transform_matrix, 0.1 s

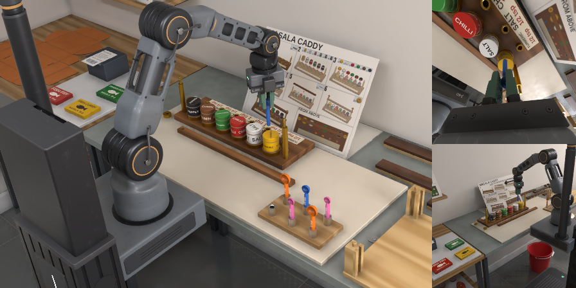R 513 -33 187, 0 0 -100, 84 -54 0, 11. Base. Camera -656 -1101 1096, 56 62 -55, 70 -71 -9
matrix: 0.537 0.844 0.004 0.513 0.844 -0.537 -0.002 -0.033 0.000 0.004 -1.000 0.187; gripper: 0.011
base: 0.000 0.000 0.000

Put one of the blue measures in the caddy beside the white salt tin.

matrix: 0.272 0.962 0.009 0.536 0.962 -0.272 -0.002 -0.011 0.001 0.009 -1.000 0.185; gripper: 0.000
